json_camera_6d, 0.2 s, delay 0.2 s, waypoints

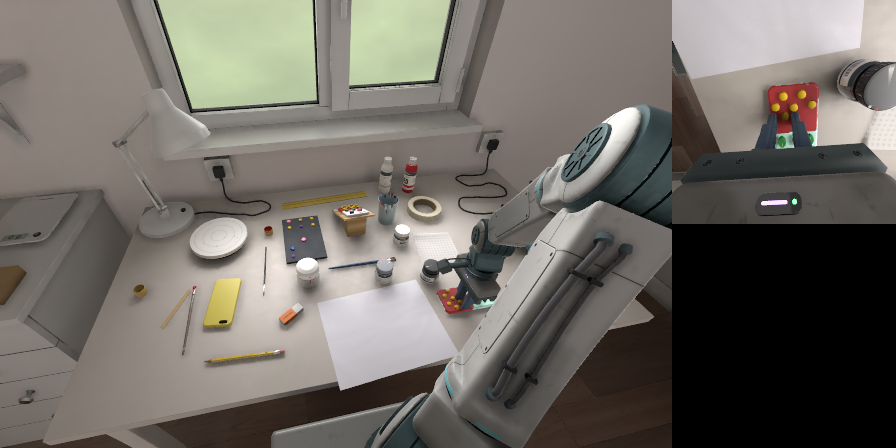R 320 192 753, 0 74 67, -19 -66 73, 20. Base. Head -11 42. Camera 1420, 0 -74 -67
{"arm": {"position": [0.320, 0.192, 0.753], "rotation": [-0.982, 0.126, -0.139, -0.188, -0.661, 0.727], "gripper": 0.020}, "base": [0.000, 0.000, 0.000], "head": [-0.197, 0.740]}

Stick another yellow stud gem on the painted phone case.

{"arm": {"position": [0.320, 0.194, 0.755], "rotation": [-0.981, 0.129, -0.143, -0.192, -0.661, 0.725], "gripper": 0.014}, "base": [0.000, 0.000, 0.000], "head": [-0.197, 0.740]}
